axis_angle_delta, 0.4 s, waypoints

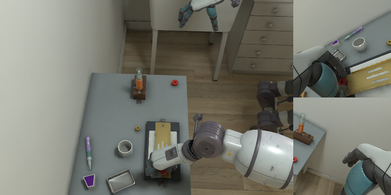R 598 65 177, 0 0 -100, 100 0 0, 119, tips 21 -14 152, 30 130 154, 6 130 155. L 635 673 50, 1 0 -100, -93 -37 -1, 18, tips 22 -40 153, 34 -79 154, 9 -78 154. Base. Camera 608 1097 1054, 12 -57 -81, -98 -20 0

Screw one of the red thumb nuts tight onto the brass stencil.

right position: 0.0 0.0 0.0
left position: 0.0 -0.1 -0.7; gripper: 0.4; thumb: 0.1 -1.2 -0.3; index: -0.1 0.6 -0.2; middle: 0.0 0.6 -0.2
